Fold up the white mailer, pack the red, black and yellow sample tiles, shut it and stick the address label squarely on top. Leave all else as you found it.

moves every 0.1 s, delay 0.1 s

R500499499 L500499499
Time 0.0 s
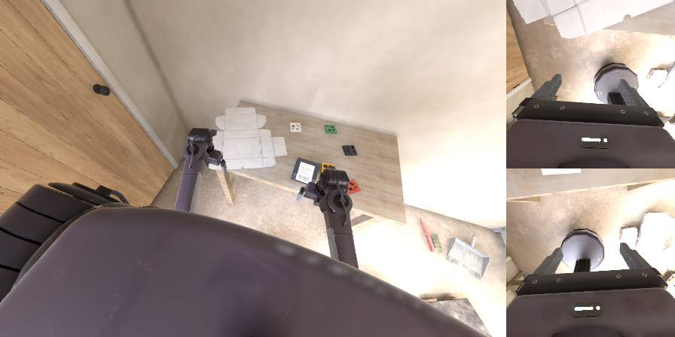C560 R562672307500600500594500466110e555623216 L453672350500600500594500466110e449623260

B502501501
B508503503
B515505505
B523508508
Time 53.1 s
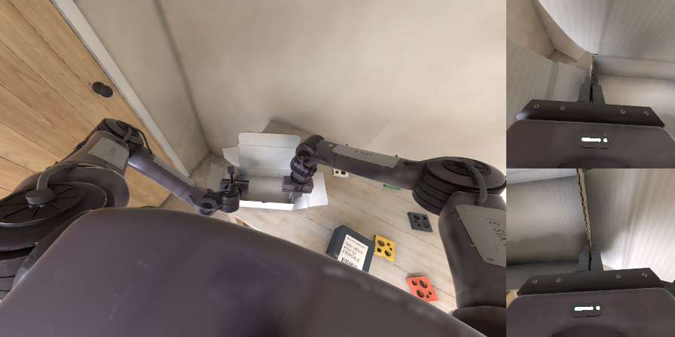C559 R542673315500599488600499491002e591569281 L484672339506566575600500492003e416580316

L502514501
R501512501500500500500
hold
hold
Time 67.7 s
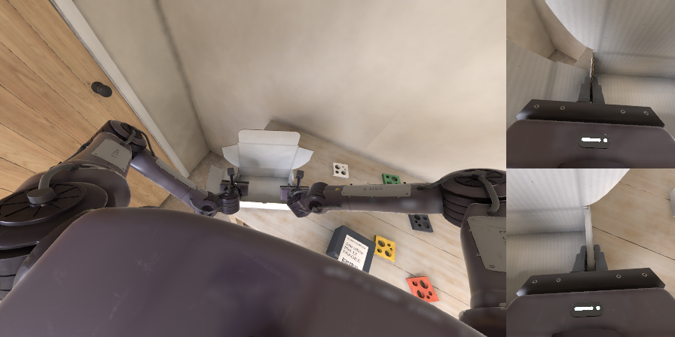C559 R543673329510575565600492494013e599570274 L483672338506566575600500492002e418581315

hold
hold
hold
L500501499501500500518
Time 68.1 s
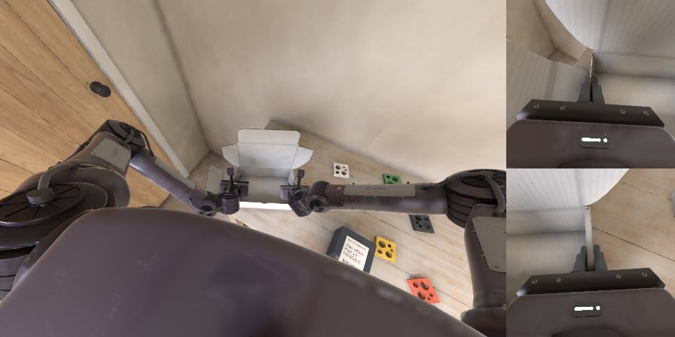C560 R543673328509576564600493494012e600569272 L483672337505567574600500493002e417581313

hold
hold
hold
hold
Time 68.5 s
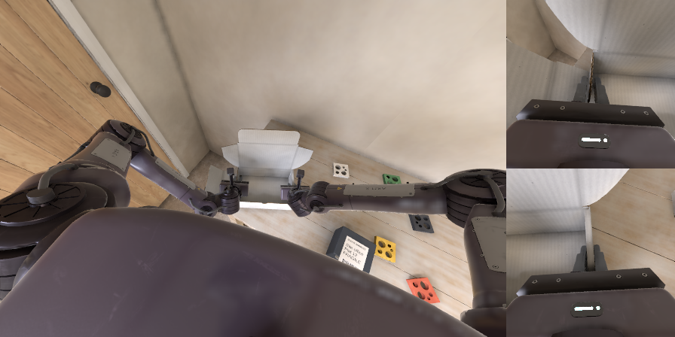C560 R543673328509576564600493494012e600569272 L483672336505567574600500493020e417581313

hold
L501501498499500500500
L501499495494500500500
L500497493489500501500e464503474
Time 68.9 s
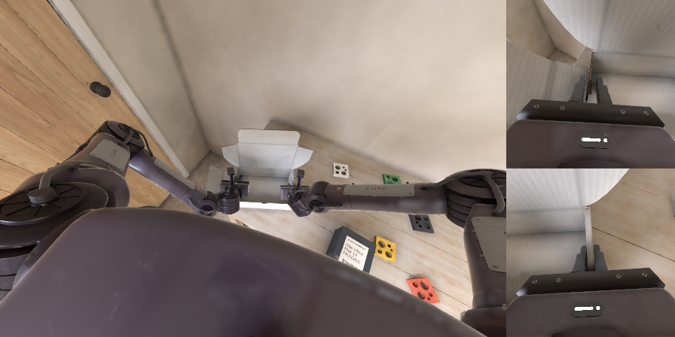C560 R543673328509576564600493494012e599569272 L483672336505568573600500493020e416581313

L499493493488500500500e463502470
L500490493488500499500e470504471
L500490493488500499500e479507474
L499489493489500499500e487511478
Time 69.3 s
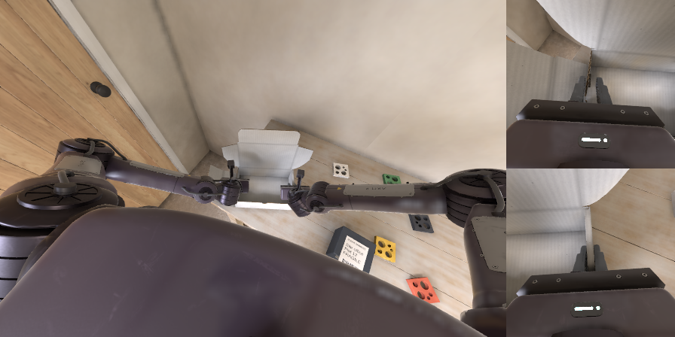C560 R543673328509576565600493494012e600569272 L484669333506580559600498493020e402582301

L499489493489500499500e495515481
L494485493487501497500e496511484
L487480492484502496500e493503488
L482476490482502495500e491492495
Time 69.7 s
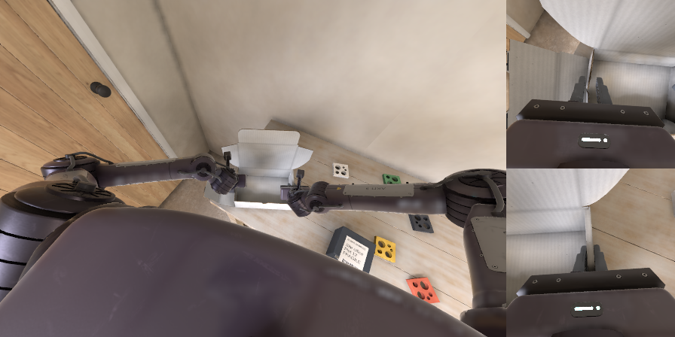C560 R543673328509576564600493494012e599569272 L481663330510590543599493493020e397587293

L472477491482502495500
L459480494481503496500
L450486497483503496500
L446492499488502497500
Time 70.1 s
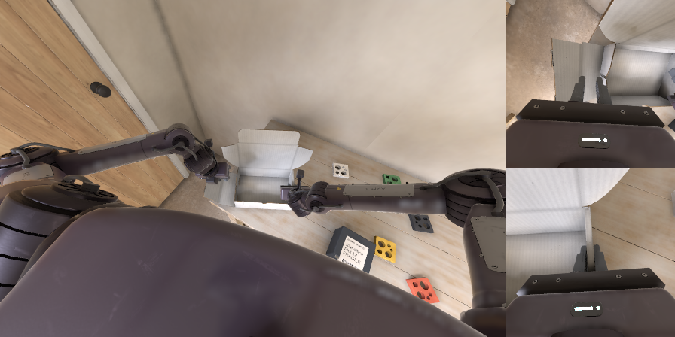C560 R543673328509576565600493494012e599569272 L467654327517597516598484493020e388575290

L446497501491501497500
L449501501492501496500
L469513500493501491500
L495528499495501483500
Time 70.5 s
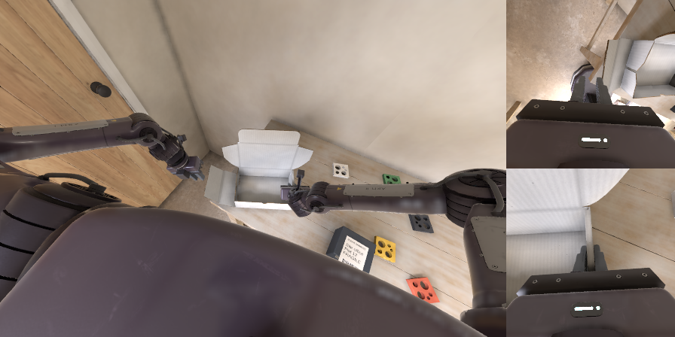C560 R543673328509576565600493494012e600569272 L444654327523597502597477494020e380550284

L515538498497501477500
L527540498499500474500
L531530497499500476500
L530513497499500481525
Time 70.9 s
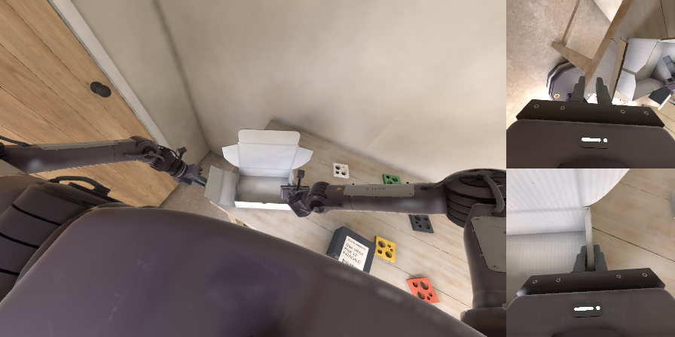C560 R543673328509576565600493494012e600569272 L451670327555583497583445495020e380558283

L530495497500500489500
L530481497500500496500
L531477497
L530480497
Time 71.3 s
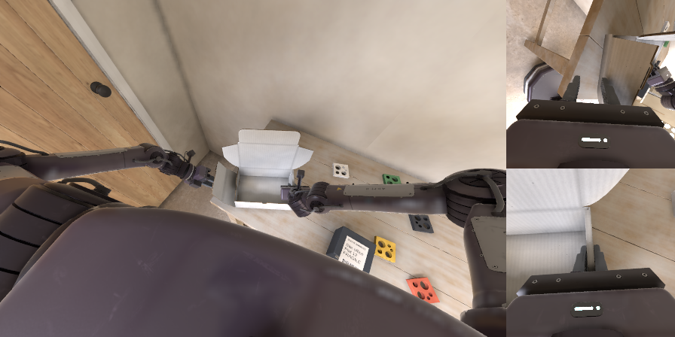C560 R543673328509576565600493494012e600569272 L464667326567574496574433495045e382565283

L531486497
L534492497
L534495498501500502500
L532495497501500506500
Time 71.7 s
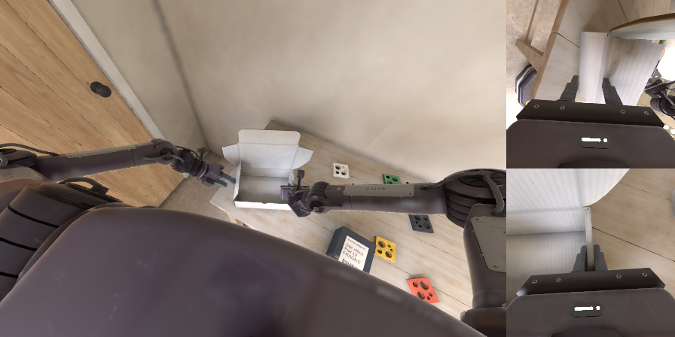C560 R544673328509576565600493494012e600569272 L478662325566575496575434495044e384569284

L528498496503498514500
L516505496507496524500
L507508498514494529500e524526517
L502509499519493530500
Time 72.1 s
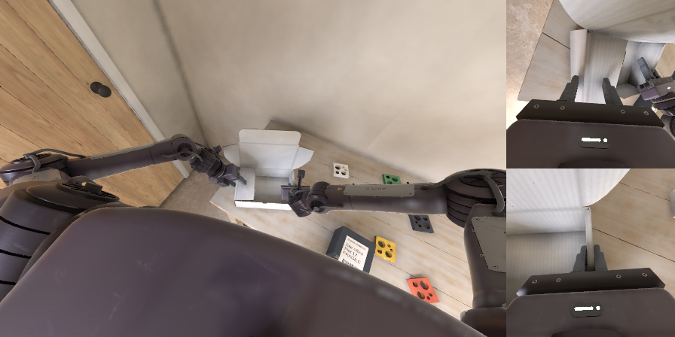C560 R544673328509576565600493494012e600569272 L487662325544590505590456494045e389579288

L500510503522494529500
L499514510524496528500
L498518513523499524500
L497521510520500518500e524507516
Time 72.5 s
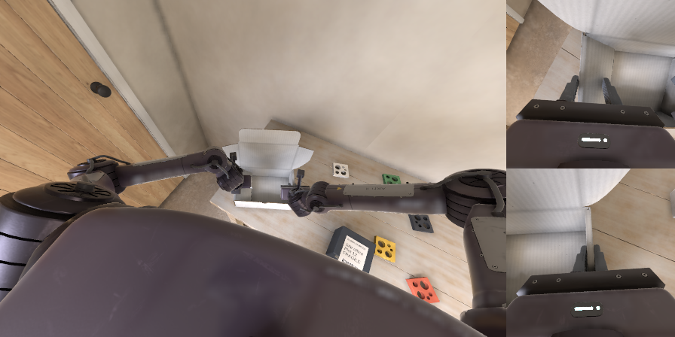C559 R543673328509576565600493494012e599569272 L487667327504592539600498494046e404593295

L493520505516501513491e514491522
L491513503511501509500
L491506502507500505482
L493501501
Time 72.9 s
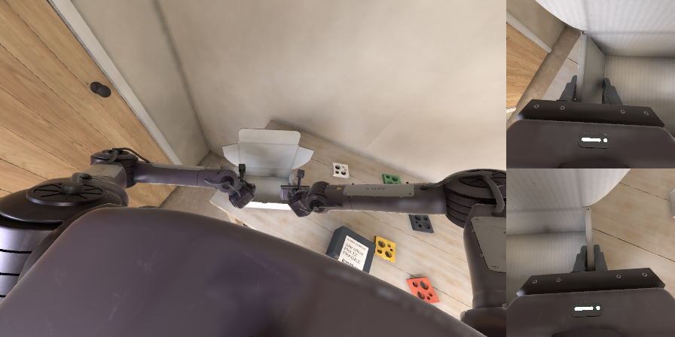C560 R543673328509576565600493494012e599569272 L485673330490581557598517494046e412593302

L493499500501500500478
L493500500500500500500
L496502500500500499500
L498506500499500497500
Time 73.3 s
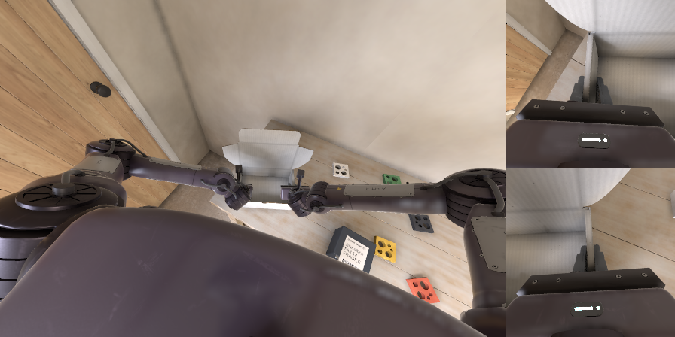C560 R543673328509576565600493494012e600569272 L483673330492580559599515494021e411588305

L498510500499499497490
L497513499500499499490
L497517499500500501491
L497520499500500502492
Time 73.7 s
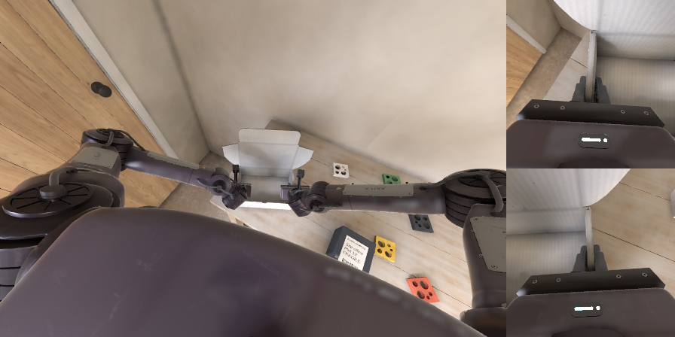C559 R544673329509576565600493494012e600569273 L483674331497581559599509494016e411583310

L497522499500500503492
R500501501500500500500 L500500501500500501492
L500501501500500500492
hold
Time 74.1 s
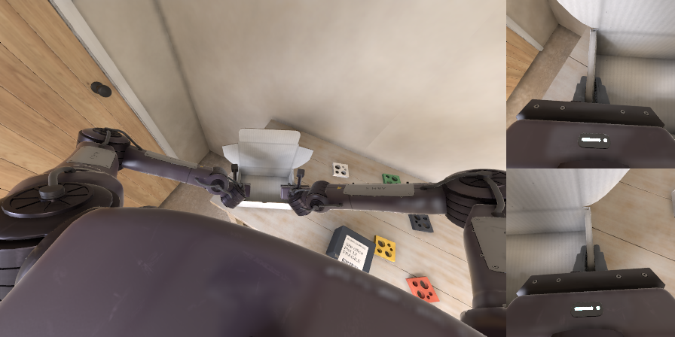C559 R543673329508576564600494494012e600569273 L483674331499582557600506494014e410582309

hold
L500500499502500502494
R500500499501500499507 L500500499502500502494
L500502501504500504497
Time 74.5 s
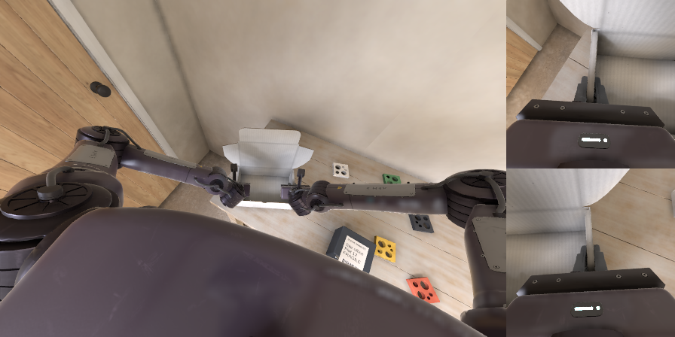C560 R544673329509576564600494494011e600569272 L483674330500582557600505494011e409581309

L499504506510500507500
R500501499 L498508509514499507500
L498511510516498505500
L497514509515498504497
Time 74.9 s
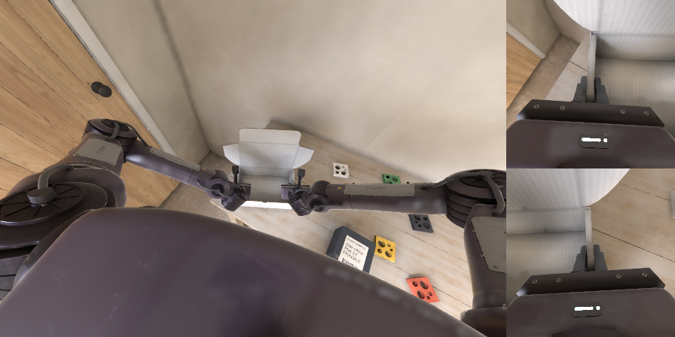C559 R544673330509576564600494494011e600569273 L483674332498577564599509492014e414579314

R501500501500500500500 L500501500499500500500
L500501500499500500500
R501500501500500499507
L501501500503500501497
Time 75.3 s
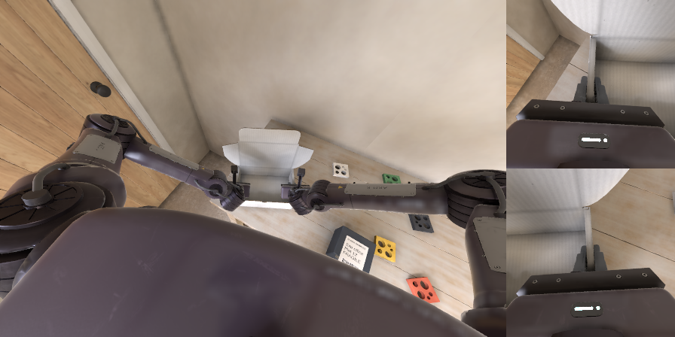C560 R543673329508577564600495494011e600569272 L483673332500577564599507492013e414576314

hold
R502500499501500499521 L501502500
hold
L501502500502500501497
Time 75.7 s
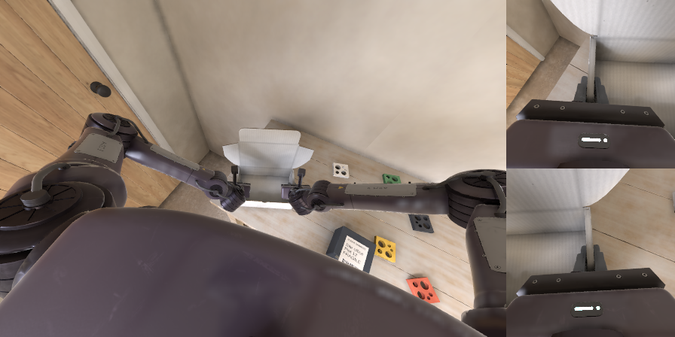C560 R544673329508576564600495494011e600569272 L483673332500576565599507492012e415576315

hold
hold
hold
hold
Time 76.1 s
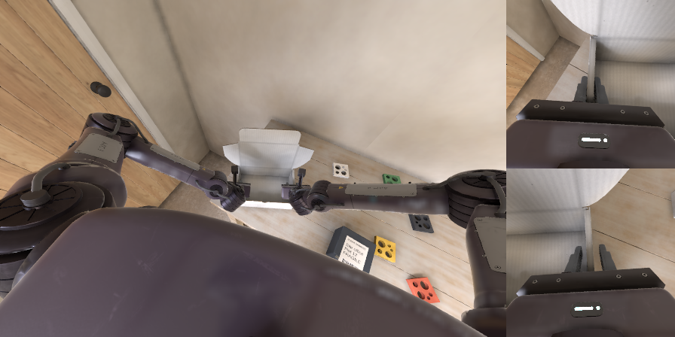C560 R544673329508576564600494494032e600569272 L483673332500576565599507492012e415576315

R499493499
R499483499
R501468498500500500500e512488493
R504456496499500500540e516484489
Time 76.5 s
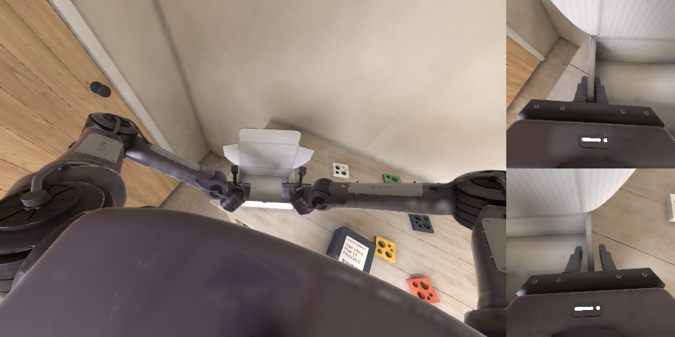C560 R544668329509576564600494494032e602568271 L483673332500576565599507492012e415576315

R513459488498500500540e523482483
R523471477496499500540e526483475
R534484467493499500540e529482467
R543496460491499500540e532480459
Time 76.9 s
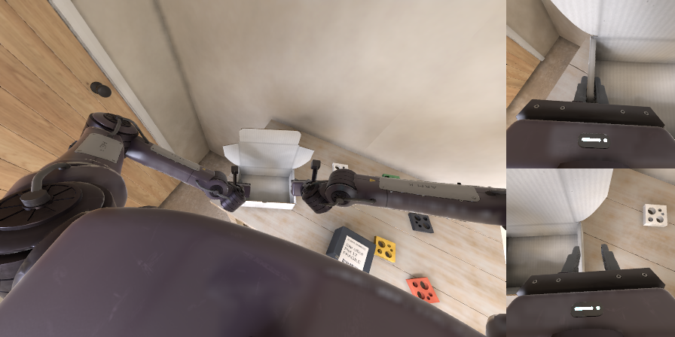C560 R551652322508579561600494495047e612560263 L483673332500576565599507492012e415576315

R546501456491498501540e532482446
R546501455491498501540e530492433
R546501454491498500527e523501424
R546502454491499500500
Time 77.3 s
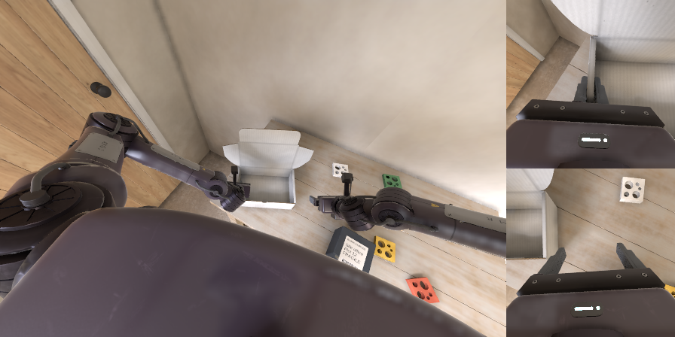C559 R571652303506587549600494499105e626553239 L483673332500576565599507492012e415576315

R547501455491499500500
R547501456490498500500
R546501455490498500500
R546501455491499500500
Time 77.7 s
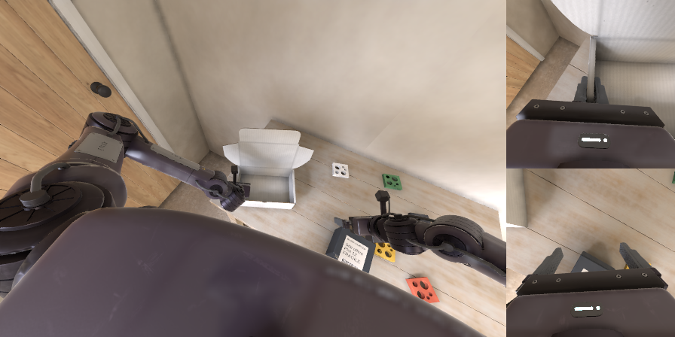C559 R591652283504593536600495503110e629552207 L483673333500576565599507492012e415576315

R546500455491499500500
R546500455490499500500
R546501455490499500500
R546501455491499500500e484500473
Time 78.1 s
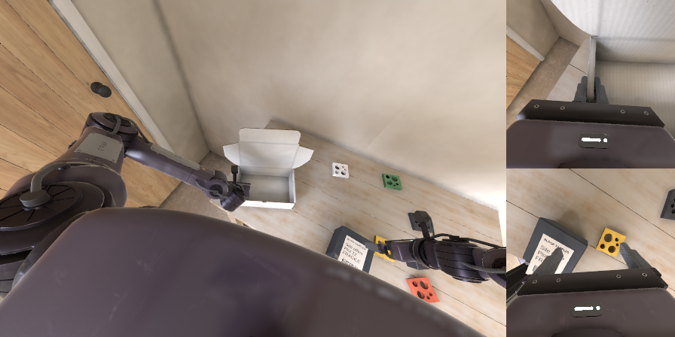C559 R612652263503597523600496505110e622550183 L483673333500576565599507492012e415576316

R546501456491498500500e487503479
R545503456490498500500
R543507458491499500500
R540511461492499500500
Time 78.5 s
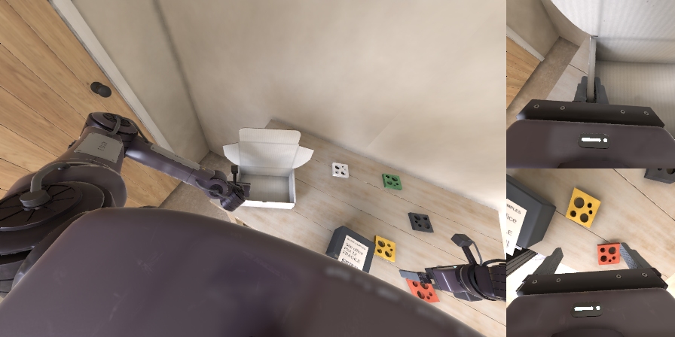C559 R632654243501600509600498509110e616550174 L483673333500576565599507492012e414576316

R531511469493499500500
R520509480495499500500
R509505490
R502501497
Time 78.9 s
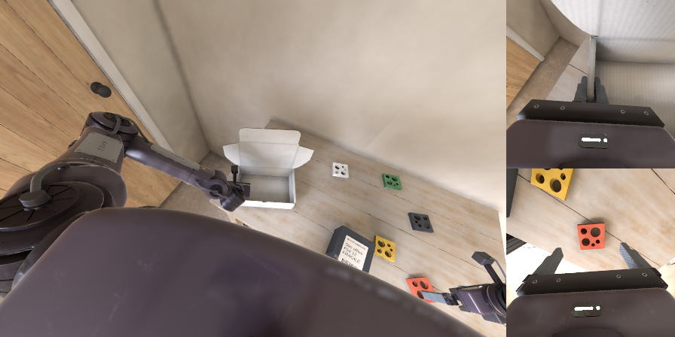C559 R644658232500600501599500510110e617549175 L483673333500576565599507492012e414576316

hold
hold
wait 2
R498499501
R497499502
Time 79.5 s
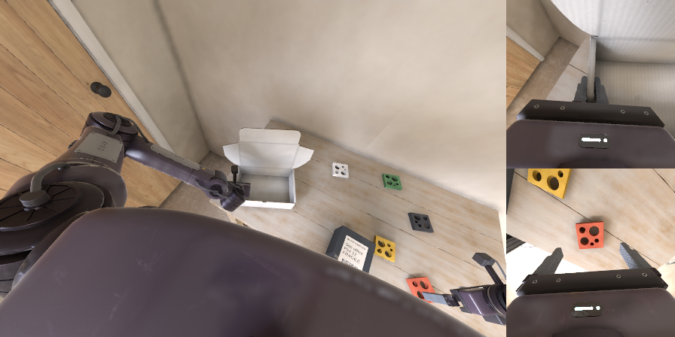C559 R645659231501600501599499510110e617549175 L483673333500576565599507492012e414576316

hold
R498499500
hold
hold
R500511499 L499502499502500501520
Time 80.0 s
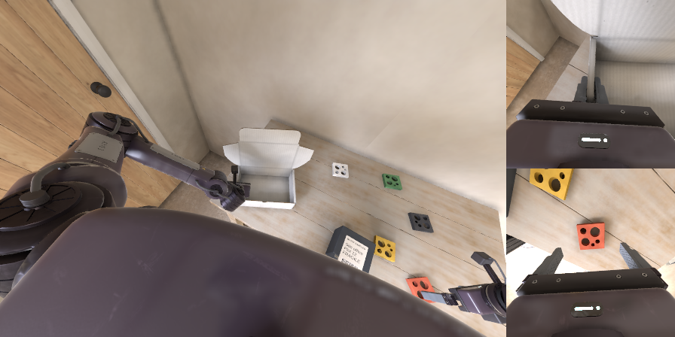C559 R644658232501600501599499510110e617549175 L483673333500576565599507492012e414576316

R500524499
R500534499
R501538499
R500531499
